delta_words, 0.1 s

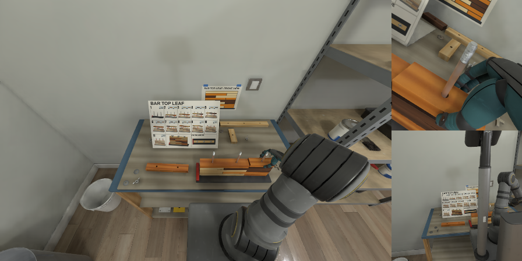R 335 574 327, -36 93 0, 0 -1 100, 34, tips 12 15 104, 17 62 105, 3 62 105. Base. Head 0 47. Camera 713, 0 73 68, 100 0 0

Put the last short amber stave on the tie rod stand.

R right 1 down 9 tipaway 0 close 15t501523494i499485496m500492498 B500500500
